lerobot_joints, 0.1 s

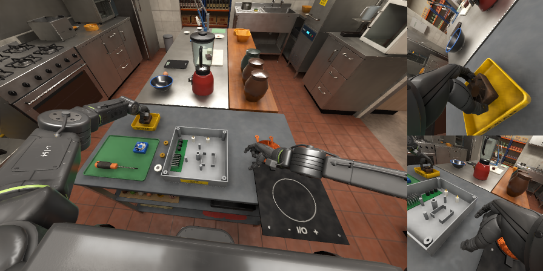R joints 77 72 -103 137 36 -41 86, 402 -140 152, -6 43 -90, 99 15 0, 40, tips 13 3 105, 12 75 105, 6 36 62, -9 34 55, -18 33 50. L joints 78 39 -113 43 88 -27 14, 678 416 48, -1 15 -99, -100 -1 1, 55, tips 13 -7 104, 20 -74 105, 5 -74 105, -9 -36 47, -18 -35 42. Torso joints 820. Base. Head 6 51. Camera 130 8 624, 62 6 -78, 10 -99 0
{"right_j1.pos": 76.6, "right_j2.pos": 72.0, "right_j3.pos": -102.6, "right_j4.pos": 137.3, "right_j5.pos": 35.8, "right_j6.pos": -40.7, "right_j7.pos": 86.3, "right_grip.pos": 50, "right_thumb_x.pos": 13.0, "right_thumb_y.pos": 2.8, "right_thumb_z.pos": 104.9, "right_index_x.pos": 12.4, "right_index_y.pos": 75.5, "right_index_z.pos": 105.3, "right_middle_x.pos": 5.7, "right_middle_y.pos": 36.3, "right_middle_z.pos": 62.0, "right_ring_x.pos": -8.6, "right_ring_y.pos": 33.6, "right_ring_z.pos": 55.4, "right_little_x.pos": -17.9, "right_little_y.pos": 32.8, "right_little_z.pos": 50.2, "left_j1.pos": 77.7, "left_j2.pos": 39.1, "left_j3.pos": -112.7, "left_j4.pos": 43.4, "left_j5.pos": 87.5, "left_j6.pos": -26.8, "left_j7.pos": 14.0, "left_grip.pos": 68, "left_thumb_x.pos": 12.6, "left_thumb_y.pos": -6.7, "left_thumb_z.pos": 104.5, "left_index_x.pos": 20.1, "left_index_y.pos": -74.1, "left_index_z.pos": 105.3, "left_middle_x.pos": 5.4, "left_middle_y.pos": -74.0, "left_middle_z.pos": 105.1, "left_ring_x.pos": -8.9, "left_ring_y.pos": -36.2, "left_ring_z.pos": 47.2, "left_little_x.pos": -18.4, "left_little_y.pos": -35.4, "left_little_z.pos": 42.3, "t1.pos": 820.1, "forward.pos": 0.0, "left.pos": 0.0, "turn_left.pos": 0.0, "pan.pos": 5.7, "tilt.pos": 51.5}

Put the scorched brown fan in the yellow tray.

{"right_j1.pos": 76.6, "right_j2.pos": 72.0, "right_j3.pos": -102.6, "right_j4.pos": 137.4, "right_j5.pos": 35.8, "right_j6.pos": -40.8, "right_j7.pos": 86.3, "right_grip.pos": 50, "right_thumb_x.pos": 12.9, "right_thumb_y.pos": 2.9, "right_thumb_z.pos": 104.9, "right_index_x.pos": 12.5, "right_index_y.pos": 75.6, "right_index_z.pos": 105.3, "right_middle_x.pos": 5.7, "right_middle_y.pos": 36.3, "right_middle_z.pos": 62.0, "right_ring_x.pos": -8.8, "right_ring_y.pos": 33.8, "right_ring_z.pos": 54.9, "right_little_x.pos": -17.6, "right_little_y.pos": 32.8, "right_little_z.pos": 50.3, "left_j1.pos": 73.8, "left_j2.pos": 36.7, "left_j3.pos": -110.4, "left_j4.pos": 38.0, "left_j5.pos": 90.3, "left_j6.pos": -24.7, "left_j7.pos": 9.5, "left_grip.pos": 50, "left_thumb_x.pos": 13.8, "left_thumb_y.pos": -28.8, "left_thumb_z.pos": 101.5, "left_index_x.pos": 19.6, "left_index_y.pos": -65.0, "left_index_z.pos": 104.8, "left_middle_x.pos": 5.1, "left_middle_y.pos": -61.9, "left_middle_z.pos": 103.3, "left_ring_x.pos": -9.1, "left_ring_y.pos": -36.4, "left_ring_z.pos": 47.2, "left_little_x.pos": -18.1, "left_little_y.pos": -35.5, "left_little_z.pos": 42.2, "t1.pos": 820.1, "forward.pos": 0.0, "left.pos": 0.1, "turn_left.pos": 0.0, "pan.pos": 5.7, "tilt.pos": 51.5}
